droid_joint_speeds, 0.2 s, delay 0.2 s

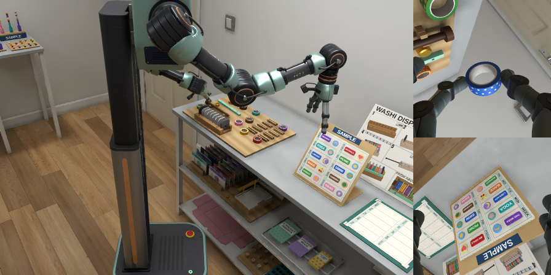R joints 41 -16 72 -13 -114 -85, 594 -113 306, 0 0 -100, 0 100 0, 126, tips 0 -75 146, 12 74 147, -12 74 147. L joints -41 13 107 -55 -73 -25, 208 497 128, 17 86 -49, -65 47 60, 59, tips 0 29 149, 12 -71 147, -12 -23 150. Torso joints 905. Base. Camera 115 -1217 943, 6 84 -55, 100 -5 4

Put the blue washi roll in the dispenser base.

[0.00, 0.00, 0.01, 0.00, 0.00, 0.00, 0.00, 0.000, 0.000, 0.000, 0.000, 0.000, 0.000, 0.000, 0.000, 0.000, 0.08, 0.42, 0.41, 1.32, -0.58, 0.97, 0.65, 0.000, 0.000, 0.000, 0.000, 0.000, 0.000, 0.000, 0.000, 0.000, 0.000, 0.000, 0.000, 0.00]
